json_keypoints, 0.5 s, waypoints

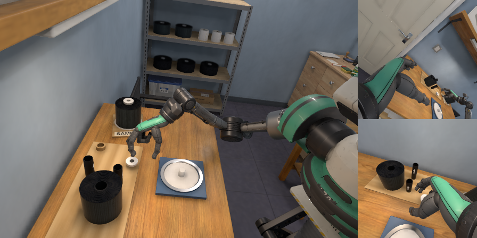R 582 -278 112, 13 42 -90, 95 -31 0, 52, tips 15 13 124, 24 80 125, 7 80 125, -10 40 66, -22 40 59. L 418 304 268, 26 -96 -11, -96 -27 10, 96, tips 15 12 123, 21 -106 124, 4 -106 125, -13 -107 122, -28 -104 102. Base. Camera 663 275 639, -26 -79 -56, -97 23 12
{"right": {"points": [565.5, -327.8, 219.9, 547.3, -266.6, 112.1, 615.8, -289.0, 111.9], "thumb": [15.1, 13.2, 124.1], "index": [23.7, 80.2, 125.2], "middle": [6.5, 80.4, 124.8], "ring": [-10.0, 40.2, 65.9], "little": [-21.8, 39.8, 58.8]}, "left": {"points": [386.8, 419.1, 281.6, 362.8, 288.2, 273.5, 473.8, 319.9, 262.4], "thumb": [15.0, 12.0, 123.1], "index": [21.1, -105.6, 124.2], "middle": [4.0, -106.2, 125.3], "ring": [-12.6, -106.9, 121.5], "little": [-28.1, -104.4, 102.2]}, "base": [0.0, 0.0, 0.000]}

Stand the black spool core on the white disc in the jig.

{"right": {"points": [715.6, -338.3, 252.7, 707.8, -278.8, 142.7, 771.0, -313.8, 143.0], "thumb": [15.2, 13.6, 124.1], "index": [23.6, 80.3, 125.2], "middle": [6.6, 80.4, 124.7], "ring": [-10.0, 40.1, 66.0], "little": [-21.0, 39.0, 59.4]}, "left": {"points": [386.8, 419.3, 281.8, 362.7, 288.5, 273.7, 473.7, 320.1, 262.7]}, "base": [0.0, 0.1, 0.000]}
